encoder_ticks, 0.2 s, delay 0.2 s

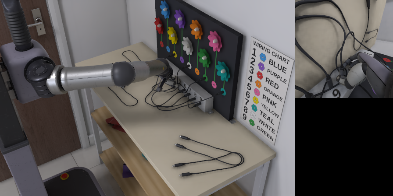R joints 101 39 54 80 -77 -27 -73, 634 -152 31, 62 -29 -73, 0 93 -37, 2, tips 15 27 91, 16 47 92, 6 38 53, -8 36 47. Torso joints 724. Base. Camera -91 -1270 1013, 36 70 -62, 87 -49 -6
3202,2489,2660,2960,1172,1738,1214,2,15,27,91,16,47,92,6,38,53,-8,36,47,724,0,0,2048

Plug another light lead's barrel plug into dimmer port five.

3185,2483,2680,2924,1201,1725,1170,0,17,49,79,19,29,79,6,38,52,-8,36,47,724,0,0,2048
